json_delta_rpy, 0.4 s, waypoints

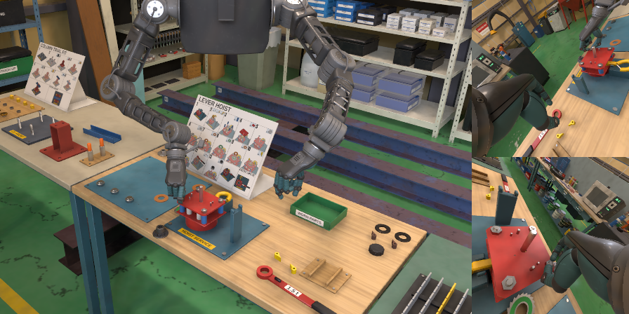R 495 -158 86, 1 1 -100, 100 -6 1, 3, tips 22 35 106, 19 62 108, 7 45 63, -10 43 56. L 668 164 215, -1 0 -100, -32 95 0, 17, tips 15 -25 125, 15 -70 125, 6 -43 74, -10 -40 66. Base. Camera 1833 -68 947, -88 6 -46, 6 100 2

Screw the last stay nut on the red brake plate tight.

{"right": {"position": {"x": -1.0, "y": 0.6, "z": -0.5}, "rotation": {"roll": 0.1, "pitch": 0.0, "yaw": -3.8}, "grip": 0.00, "thumb": {"thumb_x": 0.7, "thumb_y": 15.9, "thumb_z": -9.9}, "index": {"index_x": 2.0, "index_y": -14.6, "index_z": -7.9}, "middle": {"middle_x": 0.0, "middle_y": 0.1, "middle_z": 0.0}, "ring": {"ring_x": 0.0, "ring_y": -0.8, "ring_z": 0.3}}, "left": {"position": {"x": -0.3, "y": 0.9, "z": -0.2}, "thumb": {"thumb_x": -0.1, "thumb_y": -0.3, "thumb_z": 0.0}, "index": {"index_x": -0.3, "index_y": 0.6, "index_z": -0.1}, "middle": {"middle_x": -0.1, "middle_y": -0.2, "middle_z": -0.4}, "ring": {"ring_x": 0.0, "ring_y": 0.0, "ring_z": -0.1}}, "base": {"forward": 0.1, "left": 0.1, "turn_left": 0.0}}
